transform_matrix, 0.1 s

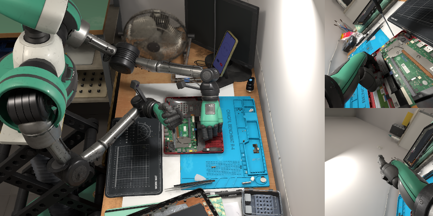R 493 -85 223, 93 -10 34, -15 -98 11, 0, tips 54 100 77, 23 46 56, 5 45 53, -12 42 47, -29 41 43. L 555 -10 10, 0 1 -100, 6 100 1, 1, tips 18 -35 106, 18 -59 108, 7 -43 74, -10 -40 65, -21 -39 59. Base. Camera 439 -1183 1246, -2 73 -68, 100 -3 -6
right matrix: -0.326 -0.149 0.934 0.493 0.154 -0.983 -0.103 -0.085 0.933 0.110 0.343 0.223; gripper: 0.000; thumb: 0.054 0.100 0.077; index: 0.023 0.046 0.056; middle: 0.005 0.045 0.053; ring: -0.012 0.042 0.047; little: -0.029 0.041 0.043
left matrix: -0.998 0.059 -0.004 0.555 0.059 0.998 0.012 -0.010 0.005 0.012 -1.000 0.010; gripper: 0.001; thumb: 0.018 -0.035 0.106; index: 0.018 -0.059 0.108; middle: 0.007 -0.043 0.074; ring: -0.010 -0.040 0.065; little: -0.021 -0.039 0.059
base: 0.000 0.000 0.000

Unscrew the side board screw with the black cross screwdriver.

right matrix: -0.335 -0.089 0.938 0.493 0.133 -0.990 -0.046 -0.082 0.933 0.110 0.343 0.221; thumb: 0.055 0.100 0.077; index: 0.023 0.048 0.055; middle: 0.005 0.047 0.052; ring: -0.013 0.043 0.047; little: -0.029 0.042 0.043
left matrix: -0.998 0.058 -0.008 0.555 0.057 0.998 0.020 -0.009 0.009 0.020 -1.000 0.004; gripper: 0.003; index: 0.016 -0.063 0.111; middle: 0.006 -0.044 0.075; ring: -0.010 -0.040 0.066; little: -0.021 -0.038 0.059
